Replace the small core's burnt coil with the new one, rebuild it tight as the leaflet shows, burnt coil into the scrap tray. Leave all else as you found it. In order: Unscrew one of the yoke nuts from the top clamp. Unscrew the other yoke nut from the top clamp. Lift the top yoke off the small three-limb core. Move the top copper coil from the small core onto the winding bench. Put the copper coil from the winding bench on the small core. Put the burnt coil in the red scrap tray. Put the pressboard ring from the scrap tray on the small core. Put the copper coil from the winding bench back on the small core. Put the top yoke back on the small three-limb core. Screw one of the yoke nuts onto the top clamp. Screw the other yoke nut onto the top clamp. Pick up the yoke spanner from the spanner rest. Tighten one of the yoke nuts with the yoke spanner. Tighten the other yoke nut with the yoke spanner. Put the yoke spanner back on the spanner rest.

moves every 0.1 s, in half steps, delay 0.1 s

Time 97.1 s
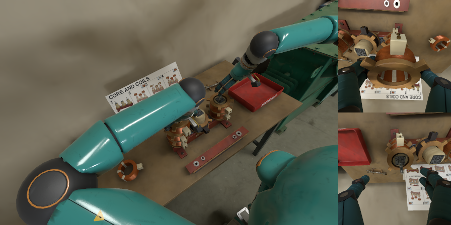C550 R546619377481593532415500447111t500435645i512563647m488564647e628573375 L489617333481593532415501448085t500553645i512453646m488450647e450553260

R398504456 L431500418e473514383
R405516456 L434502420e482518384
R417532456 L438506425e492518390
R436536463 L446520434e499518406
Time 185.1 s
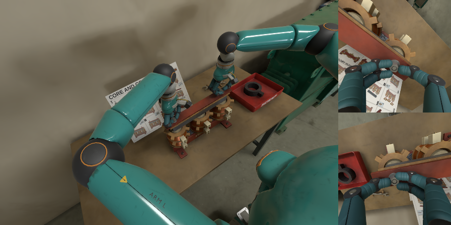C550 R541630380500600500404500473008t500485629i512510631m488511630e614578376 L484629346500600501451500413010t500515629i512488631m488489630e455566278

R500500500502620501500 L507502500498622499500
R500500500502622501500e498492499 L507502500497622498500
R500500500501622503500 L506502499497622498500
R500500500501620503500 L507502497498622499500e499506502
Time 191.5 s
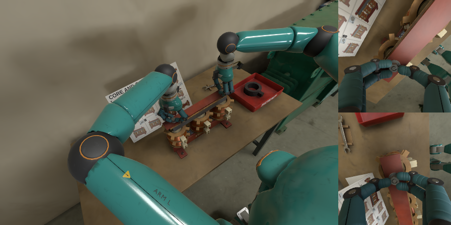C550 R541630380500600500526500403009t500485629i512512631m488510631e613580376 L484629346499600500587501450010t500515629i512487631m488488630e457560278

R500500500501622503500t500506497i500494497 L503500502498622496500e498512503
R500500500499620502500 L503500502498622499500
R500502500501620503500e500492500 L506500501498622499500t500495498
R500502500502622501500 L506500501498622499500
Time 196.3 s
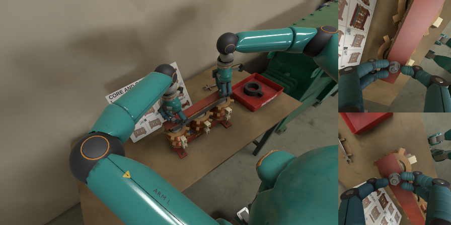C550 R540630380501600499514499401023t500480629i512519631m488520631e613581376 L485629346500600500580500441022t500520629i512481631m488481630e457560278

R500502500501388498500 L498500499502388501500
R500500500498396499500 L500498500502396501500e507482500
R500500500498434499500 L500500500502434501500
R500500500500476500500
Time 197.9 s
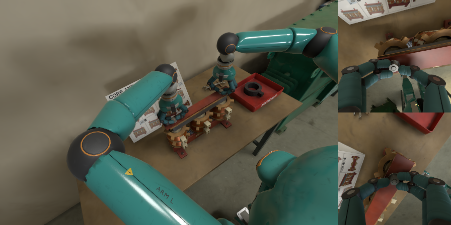C550 R541630380501600500587499451012t500482630i512513631m488509632e613581376 L485629346500600500596500527012t500516630i512484630m488490631e458558278

R499500502502552501500 L500502500498552499500t500494498i500504499m500502498
R500500500501582503500t500504499e501492498 L500502500498580499500e497508501
R500500500499606502500t500504499m500496498 L499500502498606499500i500503499
R500500500499618502500i500497498 L501500503498618499500t500496498m500503498
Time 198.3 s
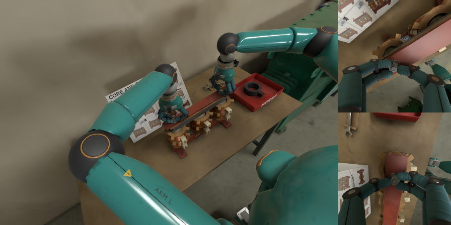C550 R541630380500600500555500417010t500484629i512512630m488510631e613581376 L485629346500600500598500480009t500513629i512486630m488489630e457559278

R500500500500620500500t500504498i500496498m500495497e500494500 L501502503499620497500i500504498m500504498e493514500
R500500500502620501500t500505498 L501500503499620497500t500495497
R500500500501620503500t500506497i500495498m500495496 L502500504499622497500
R500500500501622503500 L505500503499622497500e496514502
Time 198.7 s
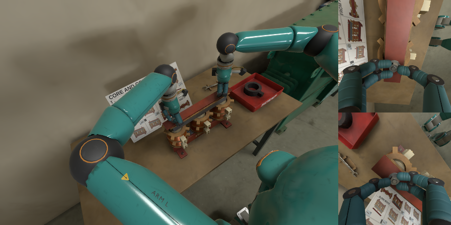C550 R540630380500600500471500404010t500484629i512512630m488510631e613579376 L484629346500600500547500412008t500513629i512486630m488490630e456562278

R500500500501622503500e503492499 L505500503499622497500
R500500500501620503500 L507500504498622499500
R500500500501620503500 L508502502498622499500
R501500498502622501500e500492500 L508502502497622498500e500512504
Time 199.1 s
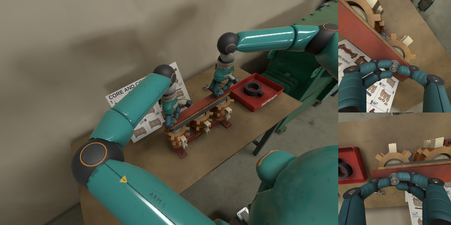C550 R541631381500600499407499463010t500484629i512512630m488510631e614579376 L484629346500600501461500408008t500513629i512487630m488490630e455565278

R501500498502622501500 L509502501497622498500e500510504
R500500500501620503500 L509500501497622498500e501510505
R498500499501620503500 L510500499498622496500e499512502
R498500499501620503500 L508502498499622497500e499512502
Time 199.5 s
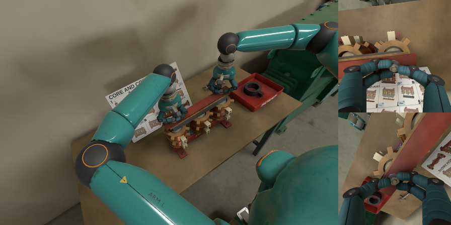C550 R541631381500600500413500549010t500484629i512512630m488510631e614577376 L484629347500600500404500473008t500514629i512487630m488490630e454568278

R498500499501622503500 L508502498499622497500
R498498499502622501500 L508502498498622499500
R498498499502620501500e498490499 L507502497497622498500e500508504
R498498499502620501500 L507502497497622498500
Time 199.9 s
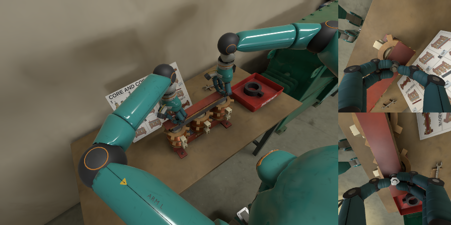C550 R541631380500600500484500599010t500484629i512512630m488510631e614576375 L484629347500600500419500558008t500514629i512487630m488491630e454571278

R500498500502622501500 L507502497498622499500
R499500502502622501500 L505502496498622499500e499508502
R499500502502612501500e499488497 L504502498498612499500
R499498502502572501500 L504502498498572499500
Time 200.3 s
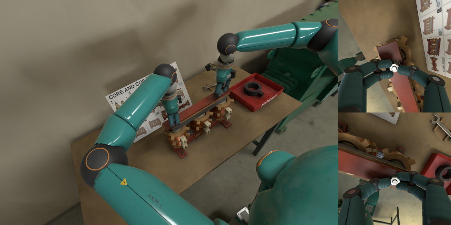C550 R541631380500600500566500575009t500484629i512512631m488510631e614575375 L484629347500600500494500600008t500514629i512487630m488491630e454573279

hold
hold
R500500500500500500500
hold
hold
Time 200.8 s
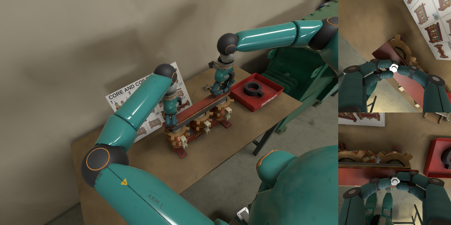C550 R541631380500600500581500559009t500485629i512512631m488510631e614574375 L485629347500600500515500599008t500514629i512487630m488490630e454573279

R500500500500494500500t500503499i500496498m500497498 L504502498500494500500t500495497i500502499m500502499
R499500502500484500500t500501499i500499499m500499499 L504502498500484500500t500498499i500501500m500501500
R499498502500464500500t500499500i500501500m500501500 L504502498500464500500t500501500i500499500m500499500
R499498502501442498500t500498500i500502500m500503500 L504502498500442500500t500502500i500498500m500498500
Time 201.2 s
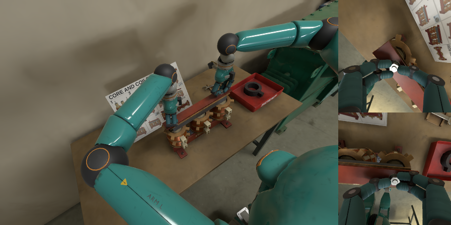C550 R541631380500600500575500566010t500484629i512513631m488510631e614574375 L484629347500600500507500600008t500514629i512487630m488490630e454573279

R502500501499416497500t500496500i500503500m500504500 L504502498500416500500t500504500i500496500m500496500
R500500500499398497500t500495500i500504500m500505500 L501500498502398501500t500504500i500495500m500495500e501490498
R500500500498390499500i500505500m500508500 L498500499502390501500t500505500m500493500
R500500500498388499500t500499501m500506500 L498500499502388501500t500504500i500498500
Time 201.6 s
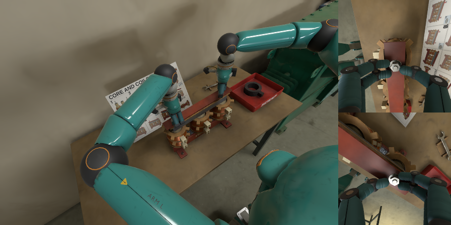C550 R540630380500600501521499598018t500480629i512516631m488514631e614575375 L485629347500600500446500584017t500519629i512482630m488486630e454572279

R502502501499388497500 L500502500502388501500m500496501e502488501
R500500500499390497500e499500502 L500500500501388503500t500500501
R500500500499390497500m500500499 L500498500502388501500
R500498500498388499500 L500498500502388501500m500499500
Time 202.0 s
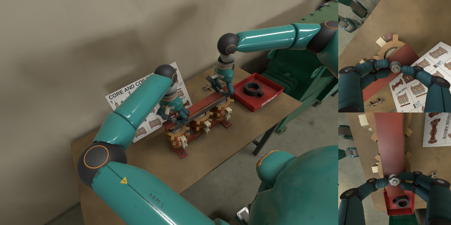C550 R541631380500600500443500582023t500480630i512519631m488519631e614577376 L485630346500600500402500517023t500521629i512481630m488482631e454570279

R500500500498388499500 L500500500502388501500t500499500e503488499
R500500500499388497500 L500500500502388501500
R500500500499388497500 L500500500502390501500
R500500500498388499500e500502500 L500500500500390500500e504486500
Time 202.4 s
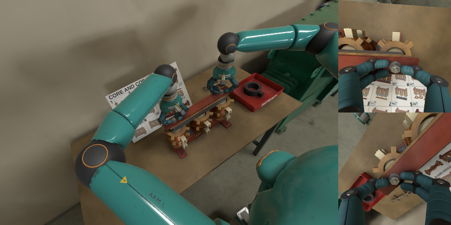C550 R541630380500600500401500513022t500480630i512519631m488519630e614578376 L485629346500600501420501439022t500520630i512481630m488481631e454568278

R500502500498390499500 L500500500502388501500
R500500500500390500500 L500498500501388503500
R500502500499388497500 L500502500502388501500e504488500
R500498500499388497500 L500500500502388501500
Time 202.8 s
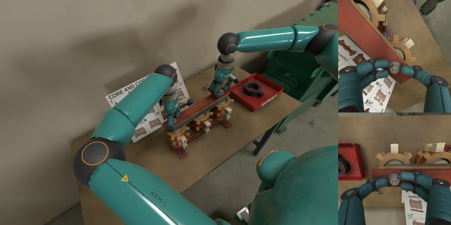C550 R541631380500600499423499437022t500480630i512519631m488519630e614579376 L485629346500600500490500400022t500520630i512481630m488481631e455566278

R498500499498388499500 L500498500502388501500
R500502500498388499500 L500502500502390501500e504486500
R500500500501388498500 L500500500502390501500
R500498500501390498500e500496500 L500498500501388503500
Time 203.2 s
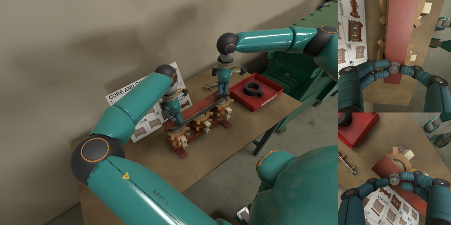C550 R541631380500600499494499400022t500480630i512519631m488519630e613580376 L485630347500600501566501425022t500520630i512481630m488481631e456563278

R500500500498390499500 L500500500501388503500
R500500500498388499500 L500500500502388501500e507482500
R500502500499388497500 L498500499502388501500
R500500500501396498500 L500498500502396501500
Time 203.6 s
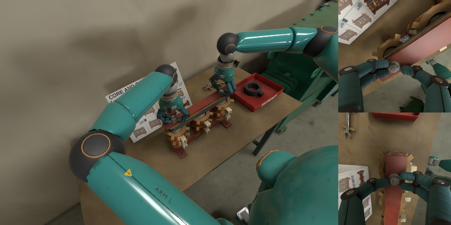C550 R541631380501600500569499428022t500480630i512519631m488519630e613581376 L485629346500600500600500498022t500520630i512481630m488481631e457560278

R500500500500434500500 L500502500500436500500
L500500500500476500500
R500500500500496500500
hold
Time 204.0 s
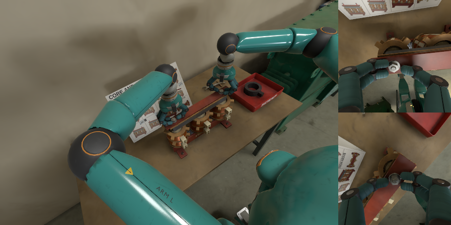C550 R541630380500600500592500460022t500480630i512519631m488519630e613581376 L485629346500600500593500537022t500520630i512481630m488481631e458558278

hold
R500500500500502500500t500504500i500495500m500496501 L500500500500502500500t500496500i500504500m500504500
R500500500500504500500t500505500 L500500500500504500500t500495500m500505500
R500500500500506500500t500505500i500495500m500495500 L500500500500506500500i500504500m500505500
R500500500500506500500t500499500i500495500m500494500 L500500500500506500500t500496500i500504500m500505500
